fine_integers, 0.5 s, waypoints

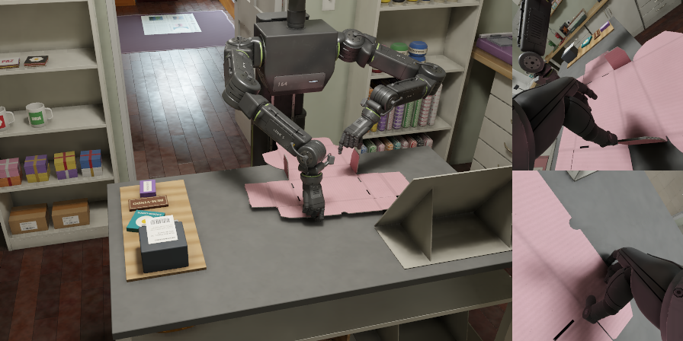R 593 -104 18, -47 -7 -88, 87 12 -47, 32, tips 13 9 91, 13 70 91, 5 37 62, -8 34 55, -18 33 50. L 407 94 108, 0 -7 -100, -28 96 -6, 48, tips 13 2 104, 12 -80 106, 5 -37 62, -8 -34 55, -18 -33 50. Base. Camera 1840 -615 975, -82 22 -52, 25 97 1
59262,-10427,1839,-18236,-20862,5271,3151,1287,906,9088,1270,6978,9115,517,3655,6245,-823,3352,5541,-1783,3288,5027,40690,9362,10811,4382,-31048,1037,4775,1284,176,10441,1243,-8041,10562,548,-3675,6227,-806,-3381,5523,-1789,-3284,4991,0,0,0

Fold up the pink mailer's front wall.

59259,-10464,1856,-18192,-20987,5236,3166,1276,866,9156,1275,6808,9028,511,3705,6276,-812,3425,5590,-1759,3281,5070,44326,4183,4510,11510,-29198,148,4767,1193,200,10434,1244,-8061,10558,549,-3676,6237,-807,-3383,5537,-1774,-3285,4995,8,-68,4
